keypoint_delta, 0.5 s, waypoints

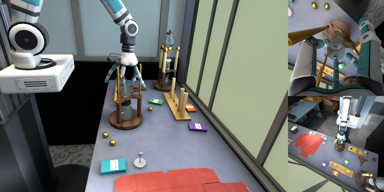R -80 302 782, -7 99 -8, 20 9 98, 61, tips 0 -38 147, 90 -30 145, 23 31 147, -22 31 147, -100 -32 140. Base. Camera 531, 2 43 90, 100 -4 0

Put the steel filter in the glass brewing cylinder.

R500478500500500494502501506t500497500i520493485m502503500r498502500l488496490 B500500500
